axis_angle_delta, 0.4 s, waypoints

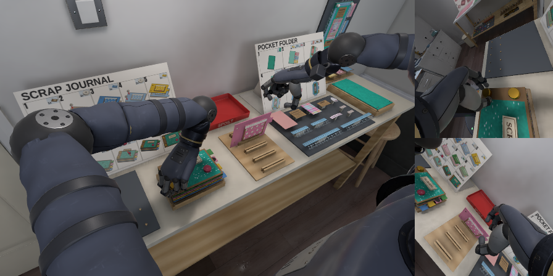R 470 -275 219, 1 0 -100, 94 35 1, 23, tips 16 20 107, 17 74 107, 6 44 74, -10 40 66, -22 39 59. L 441 85 80, 0 1 -100, 48 -88 0, 24, tips 15 -27 124, 24 -64 125, 6 -66 125, -10 -40 66, -21 -40 59. Base. Camera 106 206 598, 61 -39 -69, -50 -86 6

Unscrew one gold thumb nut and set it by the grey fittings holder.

right position: 0.0 0.0 0.0; gripper: 2.3; thumb: 0.0 0.0 0.0; index: 0.0 0.0 0.0; middle: 0.0 0.0 0.0; ring: 0.0 0.0 0.0; little: 0.0 0.0 0.0
left position: 0.0 0.0 0.0; rotation: 0.08 -0.19 0.98 0.1; gripper: 1.4; thumb: 0.0 -0.9 -0.2; index: -0.1 0.4 -0.1; middle: 0.0 0.4 -0.1; ring: 0.0 0.0 -0.2; little: 0.0 0.0 -0.1
base: 0.0 0.0 0.0
